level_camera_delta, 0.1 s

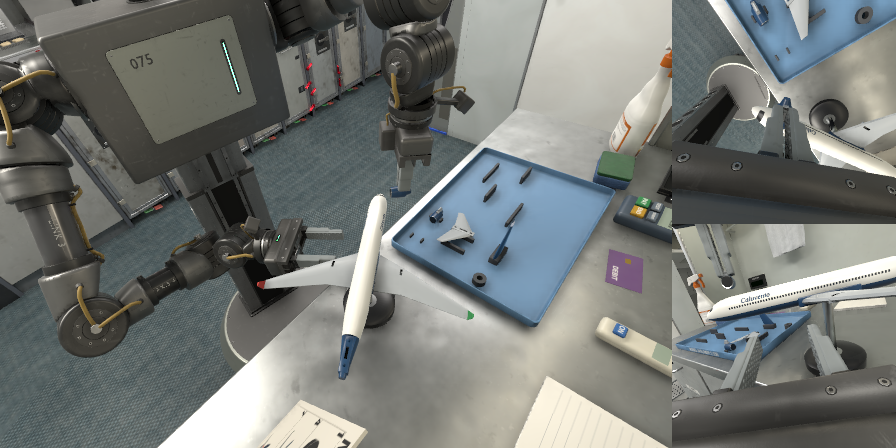R -59 493 417, 97 -10 -20, -20 0 -98, 53. L 74 395 472, -6 100 1, 4 1 -100, 5. Base. Camera 574, -8 72 69, 99 11 0

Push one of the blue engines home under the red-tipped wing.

R500500500 L470491486498550500495 B500500500
